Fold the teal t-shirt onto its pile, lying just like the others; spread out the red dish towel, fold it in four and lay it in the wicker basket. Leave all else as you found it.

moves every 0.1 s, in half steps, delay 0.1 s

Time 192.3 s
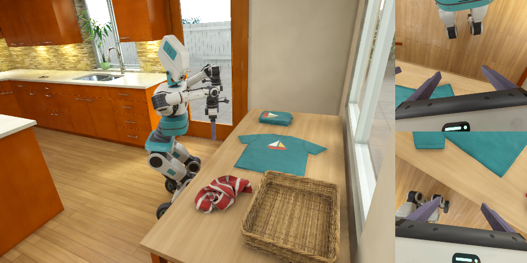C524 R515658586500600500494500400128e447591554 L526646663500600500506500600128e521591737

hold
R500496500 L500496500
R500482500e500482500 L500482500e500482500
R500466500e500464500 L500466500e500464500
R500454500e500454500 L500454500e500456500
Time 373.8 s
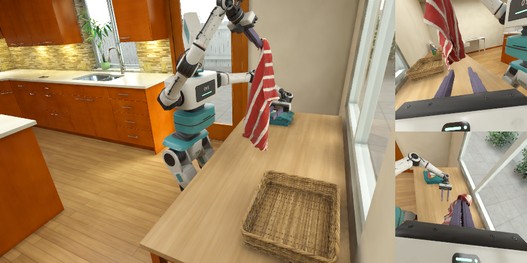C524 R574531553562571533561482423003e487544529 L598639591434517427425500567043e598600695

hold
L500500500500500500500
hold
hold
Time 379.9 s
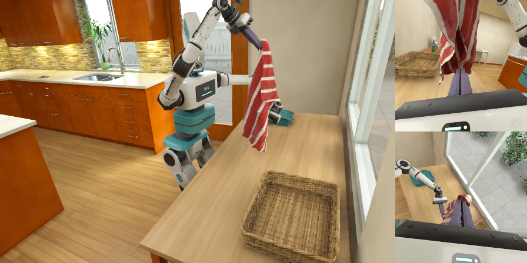C524 R573532552569571515539481410003e483543527 L575640563437510423424470558002e601603682

R498506496500534500500 L508494513492496483500
R498506496500532500500 L508494513491498484500
R498506496500532500500 L507494512491498484500
R498506496500534500500 L507494512492496483500
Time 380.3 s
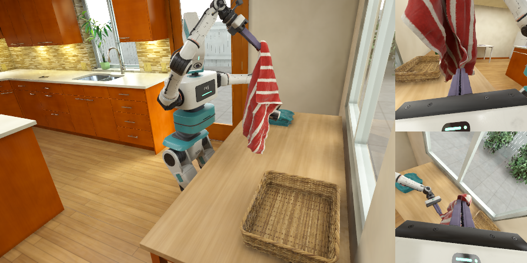C524 R573533552571571498515481403003e480540528 L576638565441513421420484557002e601602687

R498506496500534500500 L508492513492496483500
R498506496500534500500e496480527 L507492514492498483500
R499506497500534500500 L508492513492496483500
R497506498500532500500 L508492513491496484500
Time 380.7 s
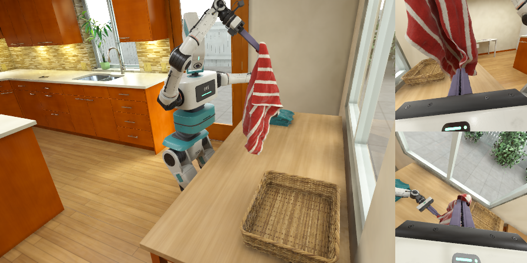C524 R573535551568571479490482402003e479537533 L578637568445516418417498556002e599601692

R497506498507528500500 L508492513496498488500
R499508494516524498500 L508494513500498490500
R499508494523520499500 L507494512504498493500
R498508496528516497500 L507492514508496496500
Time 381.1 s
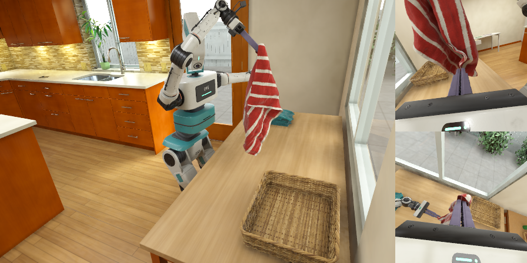C524 R572536550563572472470489405003e481535537 L579635571448519417416507554002e598599696

R498508496529514496500 L509492516508496496500e493472514
R497508493529514496500 L509492516508498496500
R498506496529514496500 L510492514509498497500
R498508496529514496500 L510492514509498497500
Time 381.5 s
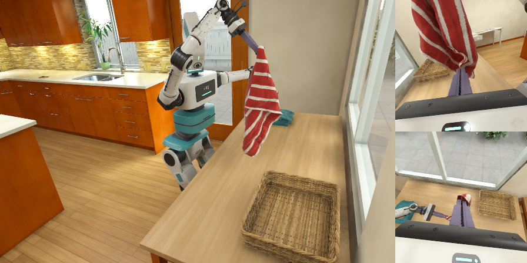C524 R572538549562576481459511409003e481536534 L581633574451526417415506552002e597594700

R499508494529514496500 L510490514508498496500
R499508494529514496500 L509492516508498496500
R499508494531516497500e490510483 L509492516508496496500
R498508496531514497500 L512492515507496497500
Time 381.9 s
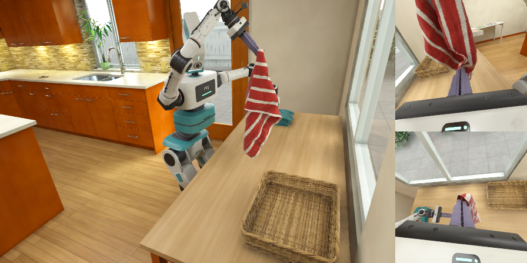C524 R571540548563577492450532419003e480539530 L584631578454532418414505551002e596590703

R496508495529514496500 L512490515507498497500
R497510493529514496500 L512490515509498497500
R500510493529514496500 L512490515509498497500
R499508494527514496500 L512490515508498496500
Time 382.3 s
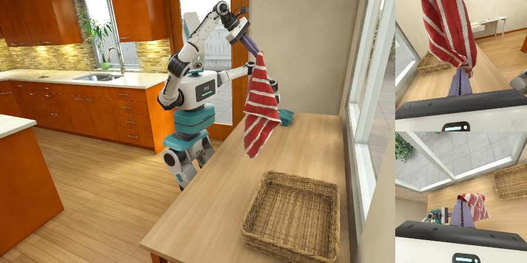C524 R571542546564576503443550435003e478542525 L586629581456538419413504549002e594587706

R499506497518508498500 L508494510
hold
R500500500
hold
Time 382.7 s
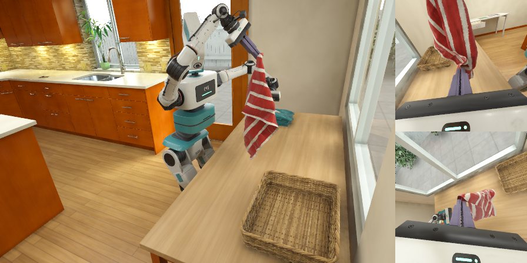C524 R571543546566575508441558444003e477545522 L587628583457541420413504549002e593585707

hold
R499502497507504500500 L504496505503498499500
R499508494518510498500 L508492513507496497500
R497512493527514496500 L510490517508498496500
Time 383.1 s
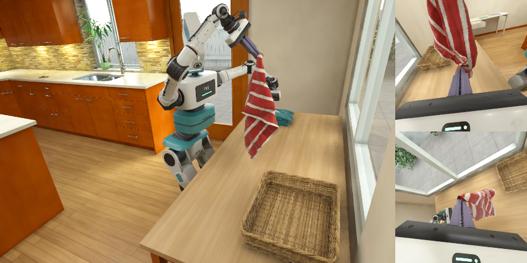C524 R571543546566575509440560447003e477545521 L588628584458542420412504548002e593585707

R497512493531516497500 L512490518508498496500
R497512493532516495500 L514488519508498498500
R499514494529514496500 L514488519508498498500
R498514492529512500500 L514486519509498494500
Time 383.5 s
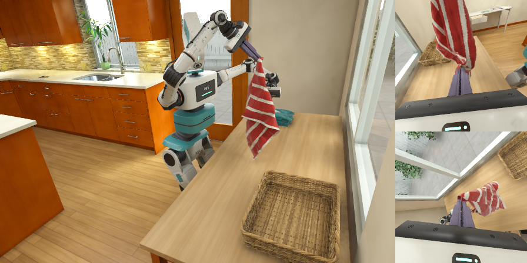C524 R570546544570569518437571470003e473551515 L591625588460548422411503546002e591582710

R500514490532510507500e492516487 L516486518508496491500
R500516490532508510500 L518486520510496492500
R499518487531508511500 L519486522510498492500
R499520487529508510500 L520484523510498492500
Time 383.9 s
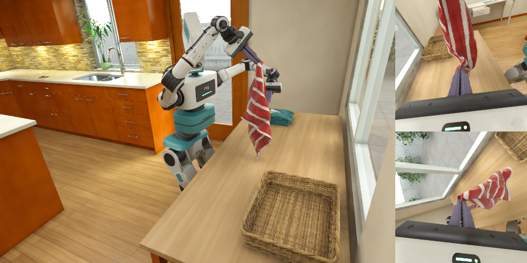C524 R570549542568568528431572492003e471555512 L594622592465556425411504545002e589580712

R502520487529508510500 L521484522510496492500
R502520487532508510500 L521484522511496491500
R501524484532508510500 L523482523510498490500
R502526482529508510500 L523480523508498491500
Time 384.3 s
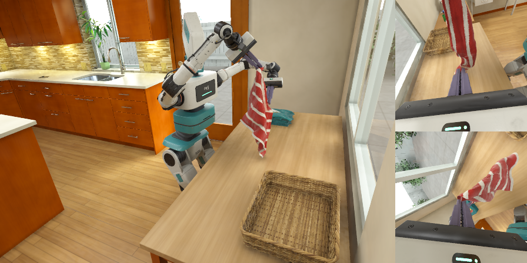C524 R571554539565565540426566513003e472560509 L599619597471563428410507543002e587578714

R504526483529506510500 L526480522510496492500
R506526485531506511500 L528480524510496492500
R505528482531508511500 L526482522510498492500
R506530485531508511500 L528480524508498491500
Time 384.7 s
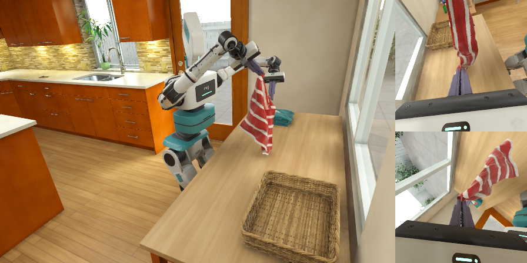C524 R572560535562560551422554531003e472566506 L605614602476570432409509541002e586576714

R506532485531508511500e493528488 L529478522510496490500
R508534484529508510500 L530478523511496491500
R508534484529508510500 L530478523511498491500
R511538483520508509500 L531478521511496488500
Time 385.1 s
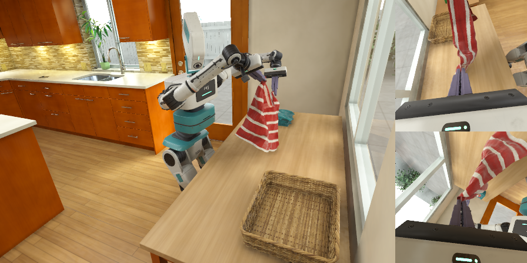C524 R573567532560552560420539546003e471573503 L611609608483576438409512540002e586573714

R514542483504506508500 L534478521511494483500
R517548482496506507500 L538474519513494480500
R522552481493506507500 L542474516515494478500e501482484
R526558476493506507500 L545474516515494478500
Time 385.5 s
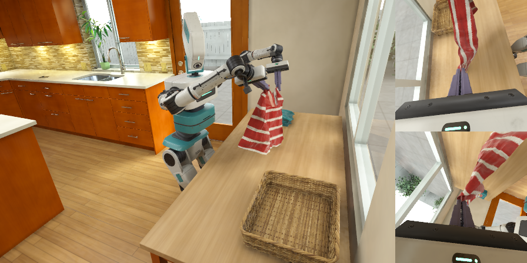C524 R577577528560553559421532552003e472577502 L619604612495583445410520538002e585569712

R530560477493506507500e515506503 L548474515515494478500
R529558479493506507500 L548472515513494480500
R525554481494506505500 L543476512512494482500
R521546483495504504500 L535480509507496486500
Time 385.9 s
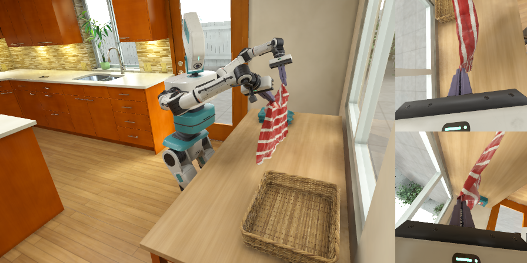C524 R583589523560559554421531553003e475579503 L629598616510588454412529537002e585564708

R515534488496502502500 L524486507505498489500
R509518494496502502500 L515492506504498493500
R504506498 L506496502
hold
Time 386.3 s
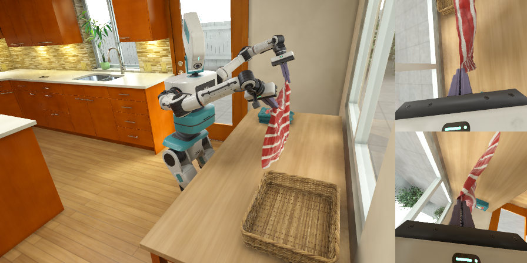C524 R586596521559562551421531554003e478581503 L634596617517589458413534537002e585561706

hold
hold
hold
hold
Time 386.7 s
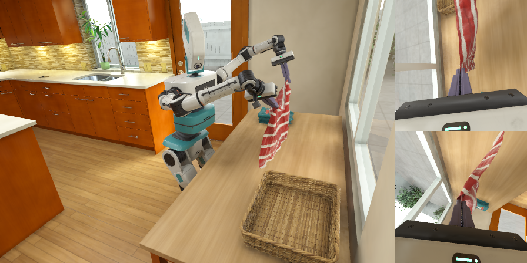C524 R586596521559562551422531554003e478581503 L633596617517589458413534537002e585561705

hold
hold
hold
hold
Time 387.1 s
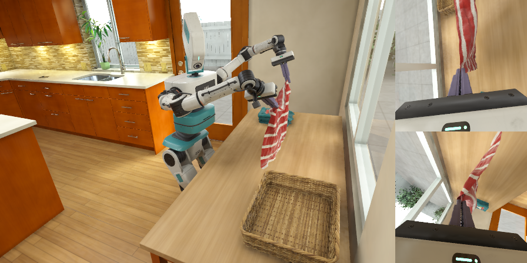C524 R586596521559562551422531554003e478581503 L633596617517589458413534537002e585561705

hold
hold
hold
hold
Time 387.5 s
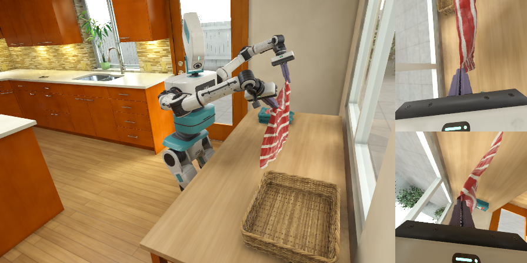C524 R586596521559562551422531554003e478581503 L633596617517589458413534537002e585561705

hold
hold
hold
hold
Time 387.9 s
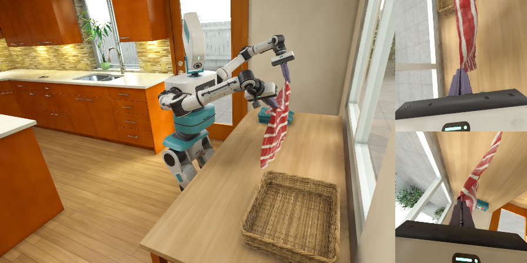C524 R586596521559562551422531554003e478581503 L633596617517589458413534537002e585561705

hold
hold
hold
hold
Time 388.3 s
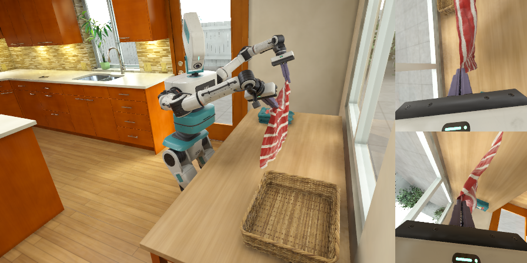C524 R586596521559562551422531554003e478581503 L633596617517589458413534537002e585561705

hold
hold
hold
hold
R504502498501500498500 L504502501
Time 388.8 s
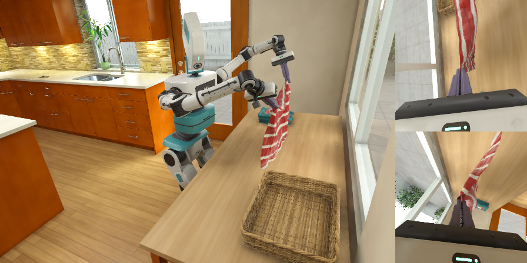C524 R586596521559562551422531554003e478581503 L633596617517589458413534537002e585561705

R507502497 L510504500499500497500
R512504496499502497500 L516506498501500496500
R518504495499502494500 L520506499501498496500
R522506493499502494500 L524506500501498496500
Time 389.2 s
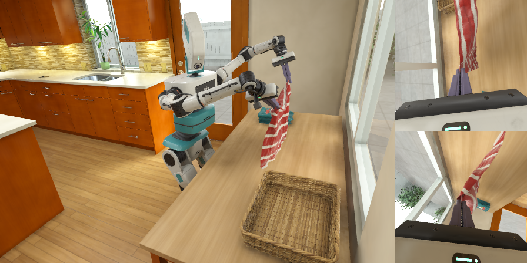C524 R588596520561561551423532555003e478582503 L636597617519589458414535537002e585561705

R524508490499504494500 L527508499502500494500
R526508491500504493500 L528510497502500494500
R523508491498504492500 L528510497502498494500
R524508492498502492500 L528508497502498494500
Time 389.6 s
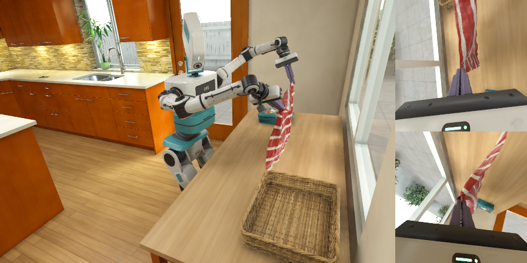C524 R593598519565558549426536556003e480584504 L642598616522589460415538537002e587561703

R524508492500502493500 L527508499500498493500
R526508491499504494500 L528508497500498493500
R523506491497504493500 L527510499502498494500
R522506493497502493500 L526508498502498494500e501494491
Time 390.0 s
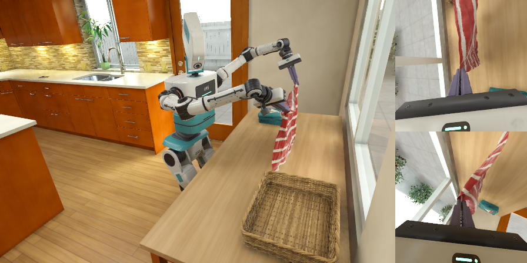C524 R598600517569555547429540557003e483586504 L648600616527588461416541536002e588562702

R519506493499502494500 L523506499502500494500
R516504494501502496500 L516504498501500496500
R509502497499502497500 L510504500
hold
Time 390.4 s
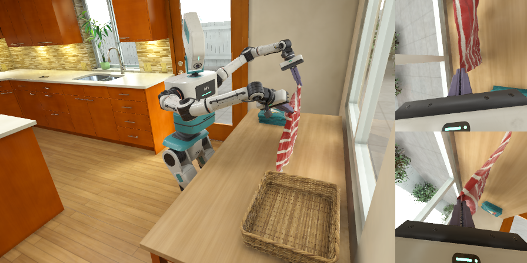C524 R602601516572552546431543558003e485587505 L652602616530587462418544536002e588561700

R501500498
hold
R500500500
hold
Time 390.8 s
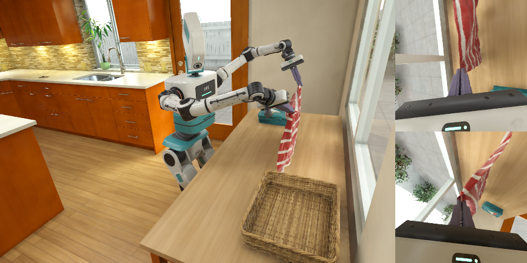C524 R603601515572552546431544558003e485587505 L652602616530587462418544536002e588561700

L500500500
hold
hold
hold
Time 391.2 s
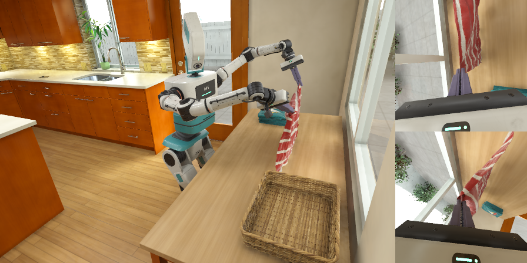C524 R603601515572552546431544558003e485587505 L652602616530587462418544536002e588561700

hold
hold
hold
hold
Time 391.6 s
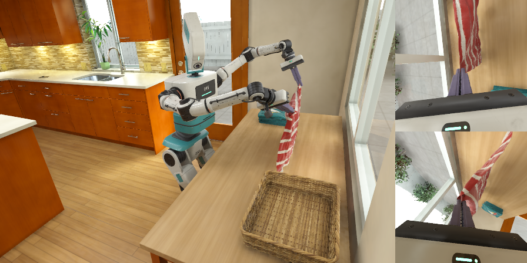C524 R603601515572552546431544558003e485587505 L652602616530587462418544536002e588561700

hold
hold
hold
hold
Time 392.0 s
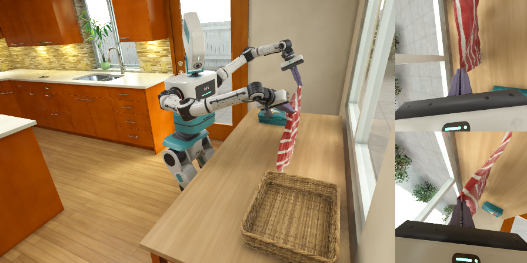C524 R603601515572552546431544558003e485587505 L652602616530587462418544536002e588561700

hold
hold
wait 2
R498502499499500497500 L502502501499500497500
R498504499e488500497 L502504504
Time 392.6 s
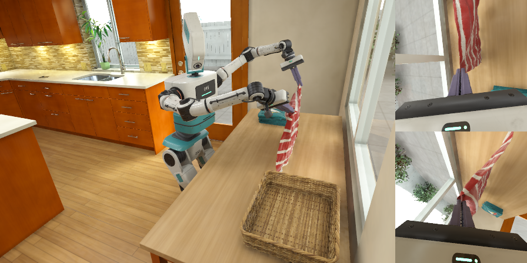C524 R603601515572552546431544558003e485587505 L652602616530587462418544536002e588561700

R499506497499502497500 L502504504498498496500
R499506497498502496500 L504504505498498496500
R497506498498502496500 L504506505498500496500
R497506498498502496500 L502506504499500494500
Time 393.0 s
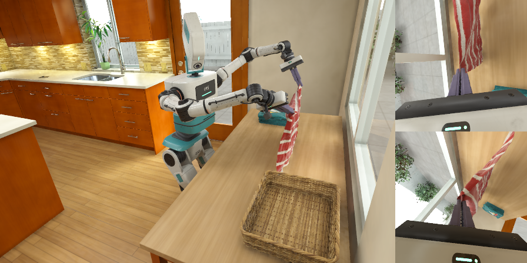C524 R602602515574551545433546558003e483588504 L653603617533586461419546535002e588563702

R499506497498502496500 L502506504
R499506497 L502506504498498496500
R499502497499500497500
hold
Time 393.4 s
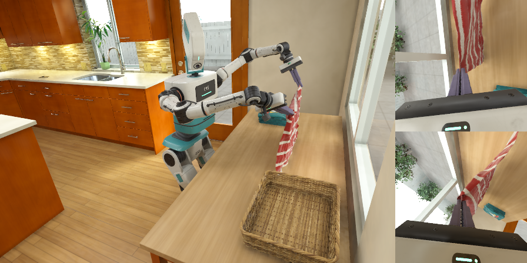C524 R602603515575550543435548558003e481589503 L654604617535585460420549534002e587564704

hold
hold
hold
hold
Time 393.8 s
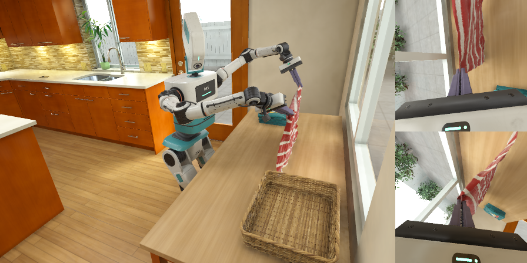C524 R602603514576549543435549558003e480590503 L654604617536584460420550534002e587564704

hold
hold
hold
hold
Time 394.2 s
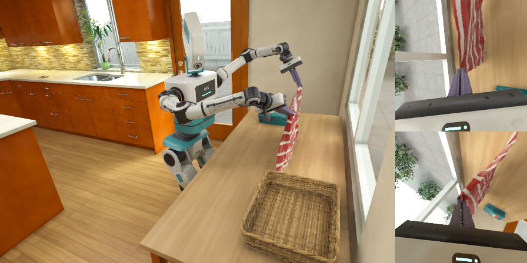C524 R602603514576549543435549558003e480590503 L654604617536585460420550534002e587564704

hold
R497510501 L501508503
R497520501 L500518507500502500500
R496530499 L497530508
R493538503499502502500 L494538508
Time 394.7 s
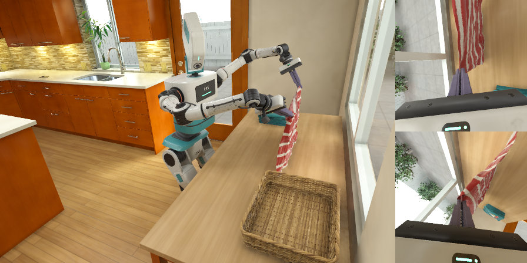C524 R602606515576549543435549558003e480591503 L653607618536584460420550534002e587565705

R483544508 L483544510
R472548513 L475546515e499538530
R468548515 L469546517e496542534
R467546516 L466546518499500502500e492536533
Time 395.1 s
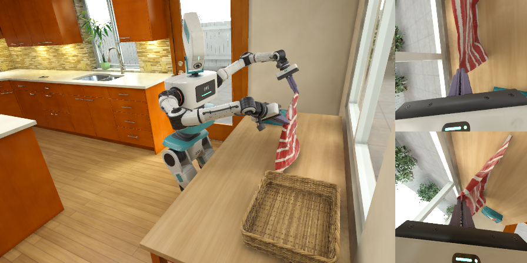C524 R597616516576550542436549559003e474595501 L649617621536584460420550534002e587571710

R466544518 L466544518
R464542517 L466542518498502503500
R463542519499500502500 L466542518
R463540519 L463542519498502503500
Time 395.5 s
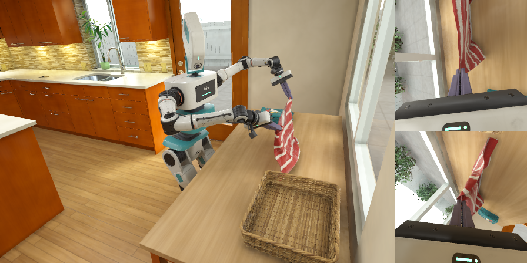C524 R590626520576550542436549559003e465600499 L642626625534584458420549534002e585579718

R463542519499500502500e463506497 L463542519498500503500
R463542519499500502500e461500497 L463540519498500503500
R462540520499500502500e460506499 L462540520498502503500
R460538519 L462540520498502503500
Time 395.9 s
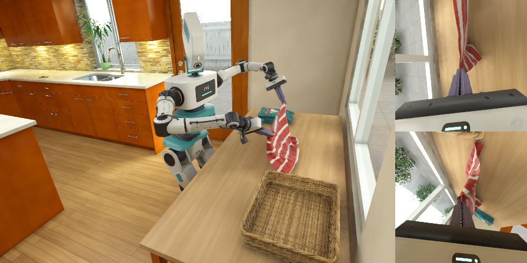C524 R582635524576551541435549559003e456601498 L634635629532584457419548534002e581586724

R460538519497500501500 L460538519
R460540519 L460540519498500503500
R462540520499500502500 L461540522
R462540520 L461538522498502503500
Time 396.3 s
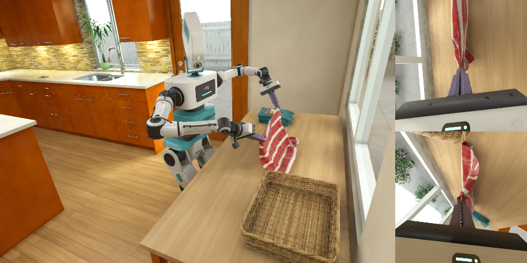C524 R573643529576552540436550558003e448604498 L625644633530584455418547533002e575595731

R460538519499500502500 L462538520498502503500
R460540519 L463540519498502503500
R462540520498500503500 L463540519498502503500e463526523
R463538519 L462538520498500503500e461518522
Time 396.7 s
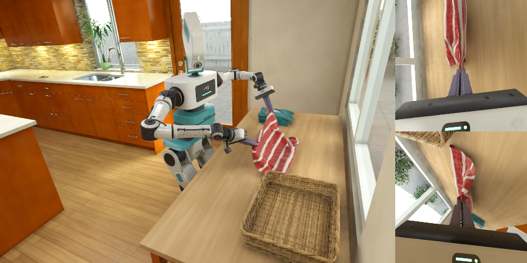C524 R565652533575553539435549558003e440605499 L617653637528584453418546533002e567603736

R462538517498500503500 L461538522498500506500e462516520
R460540519498500503500 L462538520498502506500e462520517
R462540520498500503500 L462538520498502506500e461520515
R462540520498500503500 L463538519499502504500e460518516
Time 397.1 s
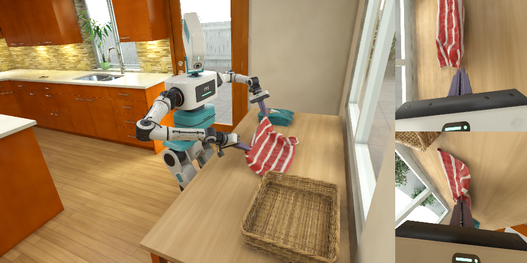C524 R556660537574555538434549557003e434606500 L608661641524584451417544533002e559607741

R460540519498500503500 L462540520499502504500e457520514
R460538519498500503500 L462540520498502506500e457516514
R460538519498500503500 L460538519498502506500e460498516
R460538519498500503500 L459538521498502506500e461488515
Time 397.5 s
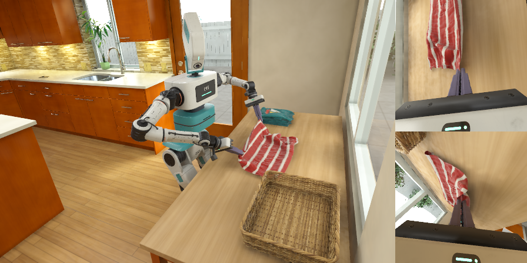C524 R548669541573557537433549557003e429606502 L600670645520584450415541534002e549611744

R460538519498500503500 L462538520499500504500e459494514
R460538519498500503500 L462538520499500504500
R466534518498500503500 L466534518498502506500e470492509
R471530514498500503500 L470528516e480478508
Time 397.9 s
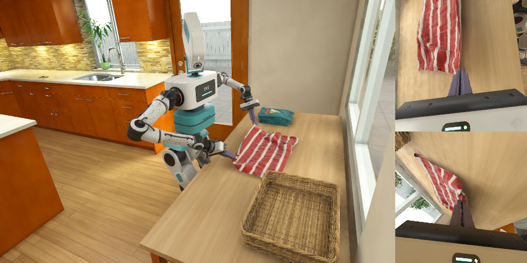C524 R539677546572559536433548556003e425606503 L591678650517584449414538534002e541610746

R476522510 L477522513
R483516508499500502500 L484514509501500503500
R492508504 L492508504
hold
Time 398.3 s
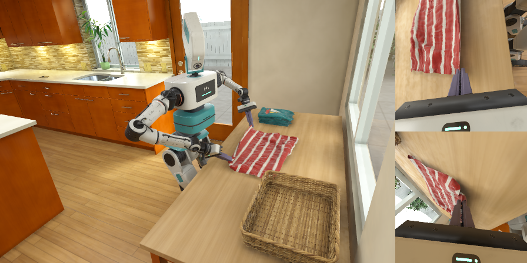C524 R535682548571560536432548555003e422607504 L587682652515584449414536535002e537607748

hold
hold
R494500501 L499500502
R488502504497502501500
R481504507 L498502503
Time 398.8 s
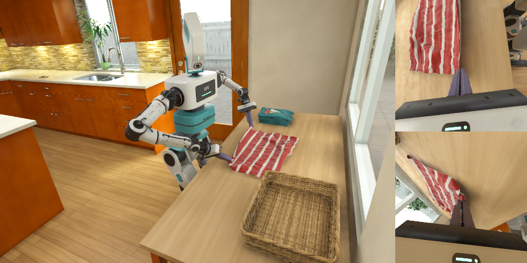C524 R534682548571560535432548555003e422607504 L586683652515585449413536535002e537607748

R476506508496500502500 L495504504
R469508510496500502500 L494506505
R465506512496502502500 L494504505
R464506514496502502500 L494504505
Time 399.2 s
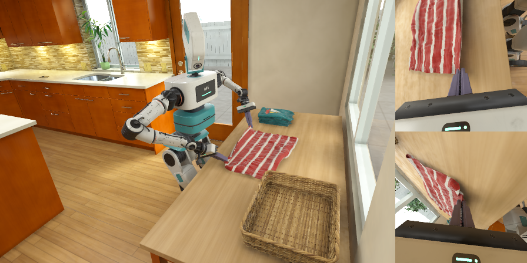C524 R528683550571562533432549555003e418606506 L585684653515584448413536535002e535607748

R465508512496502502500 L494506505
R469508513496500502500 L495506504498500499500
R472508510498500503500 L495504504
R478506507498500503500 L497502505
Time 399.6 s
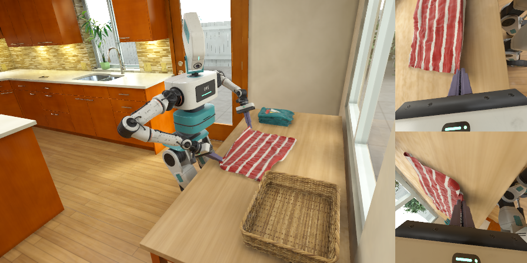C524 R521684553571564531432549554003e413604508 L584685654515584448414537534002e534606748

R485504504 L499502504
hold
R497502498497502501500
R498502496 L502500501
